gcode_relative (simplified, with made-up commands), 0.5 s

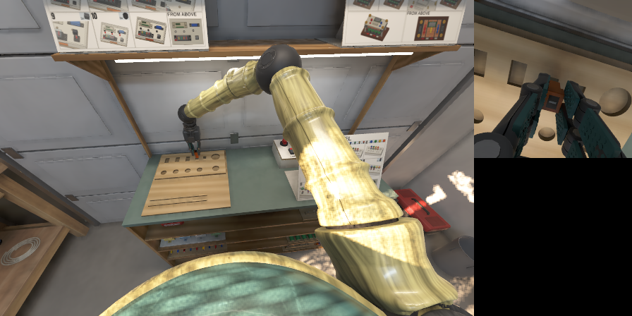R 847 101 920, 0 1 -100, -6 -100 -1, 20. Base. Head -10 44. Camera 131 -14 1520, 71 -12 -69, -17 -98 0

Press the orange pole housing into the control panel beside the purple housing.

G91 G1 X-15.8 Y-99.2 Z29.6 A0.0 B0.0 C0.0 S9.3
